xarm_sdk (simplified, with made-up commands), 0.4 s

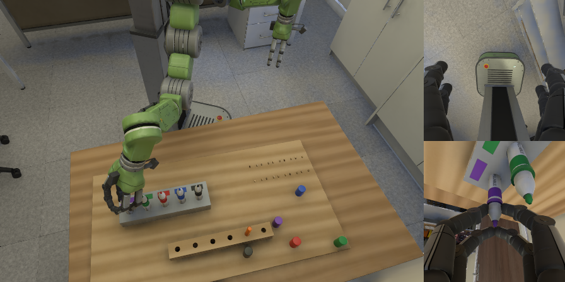R 57 -751 126, -26 -45 -85, 87 -50 0, 12, tips 18 -13 146, 18 15 145, -18 6 142, -18 -6 142. L 384 61 79, 0 0 -100, 0 -100 0, 126, tips 18 74 147, 18 -74 147, -18 -74 147, -18 74 147. Base. Camera 354 -933 831, -13 53 -84, 96 26 2
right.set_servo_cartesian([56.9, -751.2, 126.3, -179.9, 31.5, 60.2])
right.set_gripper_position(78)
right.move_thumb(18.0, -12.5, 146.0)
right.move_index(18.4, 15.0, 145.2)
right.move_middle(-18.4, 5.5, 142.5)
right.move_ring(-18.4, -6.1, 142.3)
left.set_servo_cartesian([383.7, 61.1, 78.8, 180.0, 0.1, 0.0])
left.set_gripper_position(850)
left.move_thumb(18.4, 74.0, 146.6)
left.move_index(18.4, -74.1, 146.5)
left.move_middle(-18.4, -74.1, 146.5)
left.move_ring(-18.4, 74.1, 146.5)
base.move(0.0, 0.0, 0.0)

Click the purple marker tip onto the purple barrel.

right.set_servo_cartesian([56.4, -749.9, 107.5, -179.3, 31.1, 60.5])
right.set_gripper_position(2)
right.move_thumb(18.0, 5.5, 137.0)
right.move_index(18.4, -11.0, 133.2)
right.move_middle(-18.4, -9.5, 134.5)
right.move_ring(-18.4, 8.9, 134.3)
left.set_servo_cartesian([383.7, 60.6, 79.1, 180.0, 0.0, 0.0])
base.move(0.0, -0.1, 0.0)
